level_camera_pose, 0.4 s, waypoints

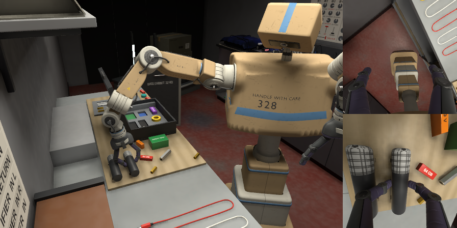R -179 647 845, 21 97 9, 90 -23 37, 31, tips 0 -24 145, 0 24 146. L 468 457 586, 0 100 0, -99 0 14, 126, tips 0 75 146, 0 -74 147. Base. Camera 686, 0 45 90, 100 1 0
R455662461521597509590477537031t500500500i500500500 L617614396500600500401500514126t500500500i500500500 B500500500

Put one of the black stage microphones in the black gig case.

R456653464520598509590478538017t500520492i500471488
